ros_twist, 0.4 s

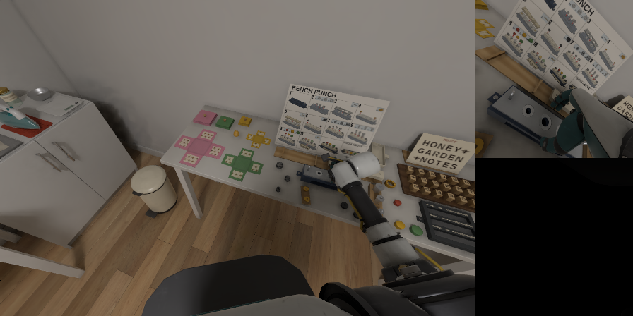R 446 -495 868, 0 -1 -100, 87 -50 1, 62, tips 15 8 124, 23 85 126, 7 86 125, -10 41 64, -22 39 58. Base. Camera 69 -18 1517, 63 -10 -77, -17 -99 0

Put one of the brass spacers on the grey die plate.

twist: {linear: {x: -0.007, y: 0.039, z: 0.017}, angular: {x: 0.00, y: -0.02, z: -0.02}}
gripper: {position: 0.039}
thumb: {thumb_x: 0.000, thumb_y: 0.030, thumb_z: 0.000}
index: {index_x: 0.000, index_y: -0.028, index_z: 0.001}
middle: {middle_x: 0.000, middle_y: -0.029, middle_z: 0.000}
ring: {ring_x: 0.000, ring_y: -0.003, ring_z: 0.005}
little: {little_x: 0.002, little_y: 0.000, little_z: 0.004}
cmd_vel: {linear: {x: 0.000, y: 0.000}, angular: {z: 0.000}}
